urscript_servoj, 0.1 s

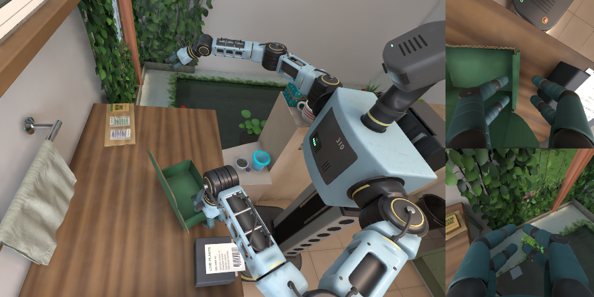R joints 84 64 -91 56 74 -35 113, 671 -601 163, 71 -27 -64, -35 -94 1, 8, tips 18 -13 131, 19 12 131, -19 11 131, -19 -12 131. L joints 83 45 -89 109 83 -84 8, 456 136 98, 4 -6 -100, -56 83 -7, 36, tips 19 27 131, 19 -26 131, -19 -26 130, -19 26 131. Torso joints 689. Base. Camera 521 400 743, -14 -63 -76, -98 1 18
servoj([1.4676, 1.1170, -1.5867, 0.9826, 1.2830, -0.6161, 1.9689]) # right
rq_move(236) # right
set_thumb([0.018, -0.013, 0.131]) # right
set_index([0.019, 0.012, 0.131]) # right
set_middle([-0.019, 0.011, 0.131]) # right
set_ring([-0.019, -0.012, 0.131]) # right
servoj([1.4458, 0.7859, -1.5453, 1.8937, 1.4509, -1.4663, 0.1330]) # left
rq_move(173) # left
set_thumb([0.019, 0.027, 0.131]) # left
set_index([0.019, -0.026, 0.131]) # left
set_middle([-0.019, -0.026, 0.130]) # left
set_ring([-0.019, 0.026, 0.131]) # left
set_torso([0.689])
set_base([0.000, 0.000, 0.0000])

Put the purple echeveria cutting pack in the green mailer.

servoj([1.4664, 1.0851, -1.5832, 0.9319, 1.2727, -0.6184, 1.9943]) # right
rq_move(235) # right
set_index([0.019, 0.013, 0.131]) # right
set_middle([-0.019, 0.012, 0.132]) # right
servoj([1.4527, 0.9200, -1.5271, 2.0139, 1.4730, -1.4867, 0.1165]) # left
rq_move(170) # left
set_base([0.000, 0.000, -0.0001])
